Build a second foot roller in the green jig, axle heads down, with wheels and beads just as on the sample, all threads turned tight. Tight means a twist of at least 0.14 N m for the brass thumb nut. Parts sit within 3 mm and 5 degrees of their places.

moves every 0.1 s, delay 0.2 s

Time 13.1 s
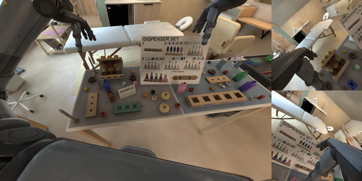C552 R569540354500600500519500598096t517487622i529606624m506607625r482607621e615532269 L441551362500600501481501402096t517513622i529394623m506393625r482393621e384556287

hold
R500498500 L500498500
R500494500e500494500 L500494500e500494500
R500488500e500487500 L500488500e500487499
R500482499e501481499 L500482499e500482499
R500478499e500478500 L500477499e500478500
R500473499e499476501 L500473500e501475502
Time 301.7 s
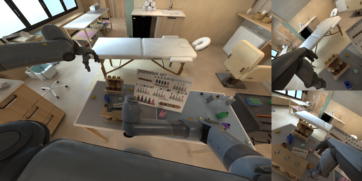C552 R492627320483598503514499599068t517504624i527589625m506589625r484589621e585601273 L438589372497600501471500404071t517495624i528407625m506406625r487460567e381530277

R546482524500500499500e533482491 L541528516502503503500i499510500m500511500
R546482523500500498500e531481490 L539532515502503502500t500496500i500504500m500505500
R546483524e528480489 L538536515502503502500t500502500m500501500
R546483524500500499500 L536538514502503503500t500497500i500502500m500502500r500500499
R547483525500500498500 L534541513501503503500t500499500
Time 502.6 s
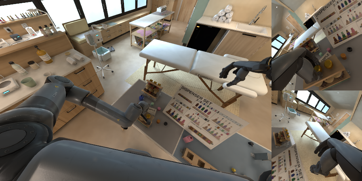C552 R617583330500600501510499600040t516519624i526575624m506575625r487540567e621522217 L515655321500600501431501427021t517473624i525436624m506434624r487460562e416571313

L500499500499541500500t500494498i500503499m500504499r500500499
L500499501499520499500t500501500i500499500m500500501r500500502
L500499500499506499500m500499500r500500502
Lt500501500i500498500m500498500
L499500500500501500500t500501500i500498500m500498499
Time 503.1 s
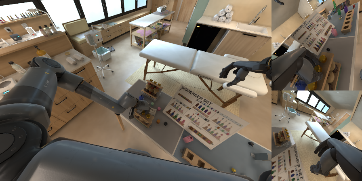C552 R617583330500600501510499600040t516519624i526575624m506575625r487540567e620522216 L515655320501600501403501477024t517475624i525435625m506434625r487460561e416557317

L500500500500502500500t500502500i500497500m500497500
L500500500500499500500t500504500i500495500m500495500
L500500501500493500500t500509500i501490500m500491500r500500503
L501500500500480500500t500507500i501491500m500492500r500500504
L501500500500464500500r500500504e493530490
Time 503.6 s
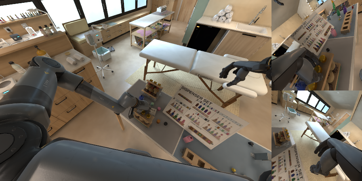C552 R617583330500600501510499600040t516519624i526575624m506575625r487540567e620522216 L515655321501600501405501470038t517481624i526427625m506426625r487460563e415558317

L500500499500454500500t500496500i500504500m500504500
L500500500501450500500e509541491
L501500500501449500500r500500501
L502500500501449500500i500501500e527541493
L501500500501461500500
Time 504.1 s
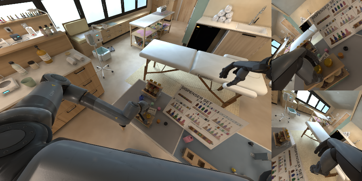C552 R617583330500600501510499600040t516519624i526575624m506575625r487540567e621522217 L515655321501600500463501407034t517479624i526429625m506428625r487460566e418578312

L500499500501481500500
hold
hold
hold
hold
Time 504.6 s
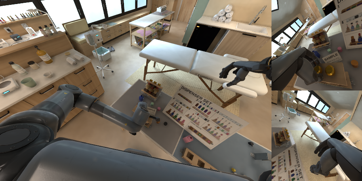C552 R617583330500600501510499600040t516519624i526575624m506575625r487540567e621522217 L515655321501600501488501401034t517478624i526428625m506428625r487460567e424586310

hold
hold
hold
hold
Lt500497500i500503500m500503500
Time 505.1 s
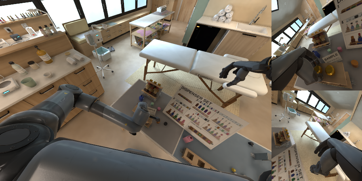C552 R617583330500600501510499600040t516519624i526575624m506575625r487540567e620522217 L515655321501600501488502401034t517478624i526428625m506428625r487460567e423586310

L500500499500501500500t500492500i499508500m500508500
L500501499500502500500t500499500i500501500m500501500
Lt500494499i500503499m500503499r500500499
L500500500500501500500t500490498i500503499m500503499r500500497
L500500500500505500500t501486497i499506499m500506498
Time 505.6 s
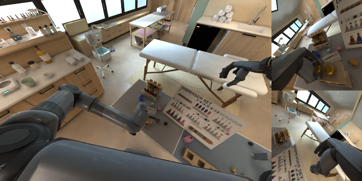C552 R617583330500600501510499600040t516519624i526575624m506575625r487540567e620522217 L515655321501600501487502401026t517475624i525432624m506432624r487460566e423586310

L500500500500523500500m500506498r500500497e487480506
L500500500500541500500i500506499m500507498r500500497
L499500500500550501500r500500497e476460507
L498500500499552501500t500489497r500500497
L499500500499552500500r500500497e493457510
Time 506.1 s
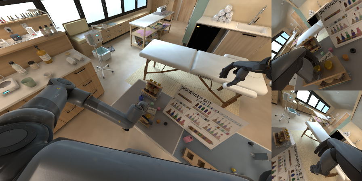C552 R617583330500600501510499600040t516519624i526575624m506575625r487540567e621522217 L515655320500600502431501428021t518472623i525435624m506434624r487460561e416574313

L500500500499548499500t500491498i500504499m500505499r500500498
L500499501499530500500t500497500i500501500m500502500r500500501
L500499501500512500500t500501500i500499500m500499500
L500500500i500498500m500498500
L499500500500501500500t500501500i500498500m500497500
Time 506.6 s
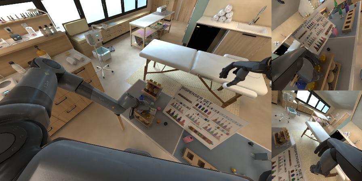C552 R617583330500600501510499600040t516519624i526575624m506575625r487540567e620522216 L515655320501600501403501477024t517474624i525434624m506433625r487460560e416557317

L499500500499501500500t500502500i500497500m500497500
hold
L501500501500496500500t500507500i501493500m500493500r500500502
L501500500500488500500t500509500i501492500m500492500r500500504
L500500500500473500500i501493500r500500505e490525490
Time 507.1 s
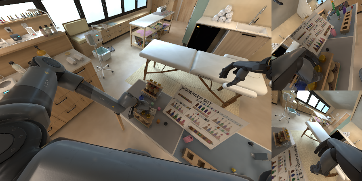C552 R617583330500600501510499600040t516519624i526575624m506575625r487540567e621522216 L515655320501600500403501475031t517477624i526430624m506429625r487460561e416558317

L500500500501458500500t499498500i500502500m500503500
L500500499501451499500r500500502e503541489
L500499500501449499500r500500501
L501499501501449500500e523540493
L502500500500453500500
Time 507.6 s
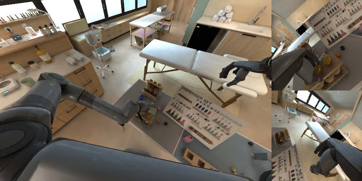C552 R617583330500600501510499600040t516519624i526575624m506575625r487540567e621522217 L515655321501600501446501416034t517479624i526428624m506428625r487460566e416576312

L501500500501471500500
L500500499501490501500
hold
hold
hold
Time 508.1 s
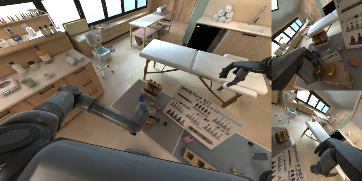C552 R617583330500600501510499600040t516519624i526575624m506575625r487540567e620522217 L515655321501600501488501401033t516478624i526428624m506428625r487460566e423587309

hold
hold
hold
Lt500497500i500502500m500503500
L499500500500501500500t500491500i499508500m500509500
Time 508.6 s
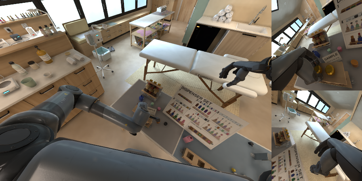C552 R617583330500600501510499600040t516519624i526575624m506575625r487540567e620522217 L515655321501600501488501401033t516478624i526428624m506428625r487460566e423587309

Lt500498499i500501500m500501499
L500500501500502500500t501493499i500503500m500503499r500500499
Lt501490497i500503499m500503498r500500497
L500500500500505500500t501487497i500505499m500506499
L500500500500522500500m500506498r500500497e486480506
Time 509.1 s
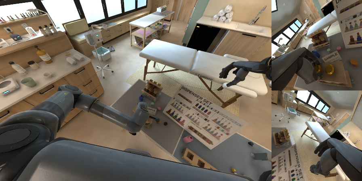C552 R617583330500600501510499600040t516519624i526575624m506575625r487540567e621522217 L515655321501600501486501401023t517473623i525433624m506433624r487460565e423586309

L500500500500541500500t500491498i500504499r500500497
L499500499499550500500t500490498i500505499m500506498e475460507
L498500499499552500500t500489497r500500497
L499500499499552500500r500500497e494457511
L499500500499548500500t500492498i500503499m500505499r500500498
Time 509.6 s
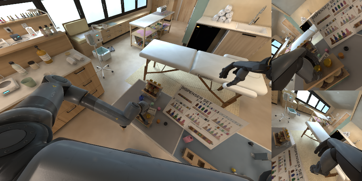C552 R617583330500600501510499600040t516519624i526575624m506575625r487540567e621522217 L515655321500600501424501435021t517472623i525434624m506433624r487460561e414570313

L500499501499531500500t500497500i500501500m500502500r500500501
L500499501499512499500t500501500i500499500m500499500r500500502
Lt500501500i500499500
L499500499500501500500t500501500i500498500m500498500
Lt500502500i500497500m500497500
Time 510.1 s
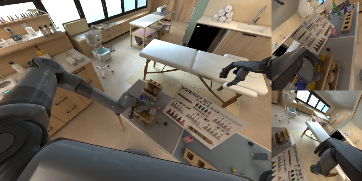C552 R617583330500600501510499600040t516519624i526575624m506575625r487540567e620522216 L515655320501600501403501477024t517473624i525433624m506432624r487460561e415558317

Lm500498500
L501500501500496500500t500509500i501493500m500493500r500500502
L501500501500489500500t499510500i501492500m500493500r500500504
L500500500500473500500t499509500m500494500r500500504e491525490
L500500499500458500500t500498500i500502500m500503500r500500504
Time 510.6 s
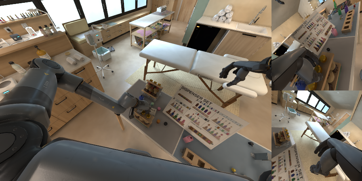C552 R617583330500600501510499600040t516519624i526575624m506575625r487540567e620522216 L515655321501600501405501470038t517481624i526426624m506426624r487460563e415560316

L500500499500451499500t500491499i500503500m500503500r500500502e503541488
L500499500501449499500t500495500i500501500m500501500
L501499501501449500500i500499500m500501500e524540493
L501500500501453500500t500496500i500502500m500503500r500500499
L501500500501471501500t500499500i500501500m500502500r500500501
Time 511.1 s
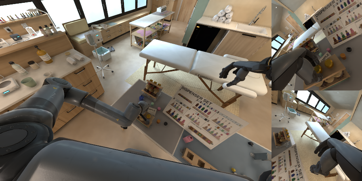C552 R617583330500600501510499600040t516519624i526575624m506575625r487540567e621522217 L515655321502600500463501407036t517478623i526426624m506426624r487460566e419581310

L500500499500489501500t500497500i500501500
Lt500502500i500501500r500500501
hold
hold
hold
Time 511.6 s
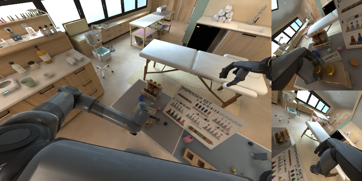C552 R617583330500600501510499600040t516519624i526575624m506575625r487540567e621522217 L515655321501600501489501401032t517477624i526428624m506428624r487460567e423587309

hold
hold
L500500500500501500500t500497500i500502500m500502500
Lt500492500i499507500m500508500
L500500500500501500500t500497500i500503500m500502500
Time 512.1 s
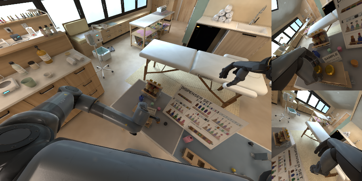C552 R617583330500600501510499600040t516519624i526575624m506575625r487540567e620522217 L515655321501600501488501401031t517477623i526429624m506429624r487460567e423587309

L500500500500502500500t500496499m500502499r500500499
Lt501492498i500501500m500502499r500500497
L500500500500505500500t501488497i500504499m500504498
L500500500500522500500r500500497e487481506
L500500500500541500500t501490497i500505498m500507498r500500497
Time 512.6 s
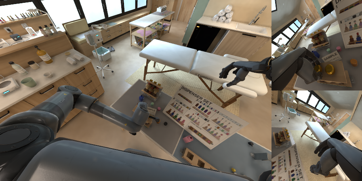C552 R617583330500600501510499600040t516519624i526575624m506575625r487540567e620522217 L515655321501600501479501402022t517471623i525433624m506432624r487460564e422586309

L499500500500550500500t500490498i500505499r500500497e476459508
L499500500500552500500r500500497
L499500499499552500500r500500497e493457511
L499500499499548500500t500492498i500503499m500504499r500500498
L500499501499530499500t500497500i500501500m500501500r500500501
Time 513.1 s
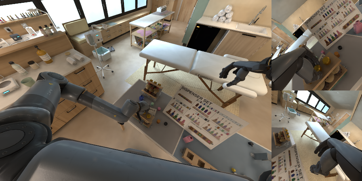C552 R617583330500600501510499600040t516519624i526575624m506575625r487540567e621522217 L515655320500600501413501451021t517471623i525434624m506433624r487460560e414566314

L500500502499512499500t500500499i500499500m500500499
L500500500t500501500i500499500m500499500
L500500499500501500500t500501500i500498500m500498500
L500500499500502500500t500501500i500498500m500498500
L500500500500501500500t500501500i500498500m500498500
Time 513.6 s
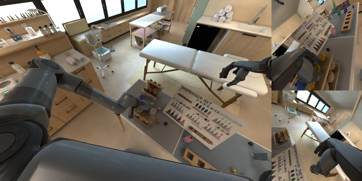C552 R617583330500600501510499600040t516519624i526575624m506575625r487540567e621522217 L515655320501600501403501477025t517474623i525432624m506432624r487460561e416558317

L500500501500496500500t500509500i501492500m500493500r500500502
L500500501500488500500t499511500m500492501r500500504
L500500500500472500500t499510500r500500504e492525490
L500500499500458500500t499498500i500503500m500503500r500500504
L501499500501451500500t500492500i500502501m500503500r500500502e504541489
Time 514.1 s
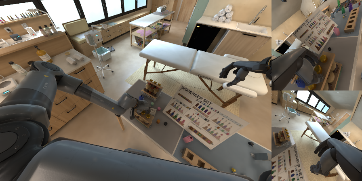C552 R617583330500600501510499600040t516519624i526575624m506575625r487540567e620522216 L515655320501600500410501457043t517484623i526424624m506424625r487460564e413564314

L501500500501449500500t500496500i500501500m500502500
L501500500501449499500t500498500i500500501m500501500e523541492
L501500500501453500500t501495499i500503499m500504499r500500499
L501500500501471500500t500499500i500502500m500502500r500500501
Lt500497500i500502500m500502500r500500501
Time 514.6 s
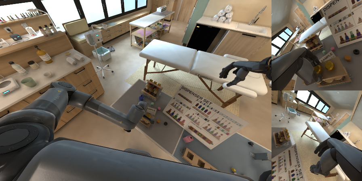C552 R617583330500600501510499600040t516519624i526575624m506575625r487540567e620522216 L515655321502600501485501401032t517476623i526428625m506429624r487460566e421585309

Lt500502500m500499500r500500501
L499500500500500501500t500502500
hold
hold
hold
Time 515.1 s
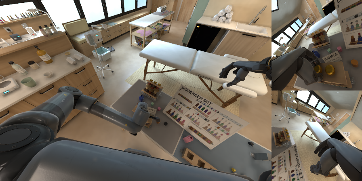C552 R617583330500600501510499600040t516519624i526575624m506575625r487540567e621522216 L515655321501600501488501401033t517478623i526429625m506428624r487460567e424588308

hold
Lt500498501i500504500m500502501
L499499499500501500500t500493501i499506500m500508501
Lt500490500m500511500
L500500500500502500500t500494500i499506500m500506500
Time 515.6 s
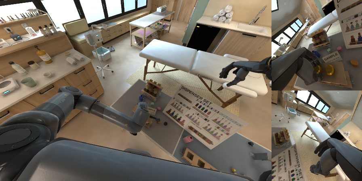C552 R617583330500600501510499600040t516519624i526575624m506575625r487540567e621522217 L515655321501600501487501401025t517475624i525433625m506433625r487460567e423588308

Lt500497499i500502500m500502499
L500500500500505500500t501492498i500503499m500503498r500500498
L500500500500523500500t501486496i500505498m500506497r500500497e485480506
L500500500500541500500
L499500500500550500500t500490497i500504499m500505498r500500497e475459508
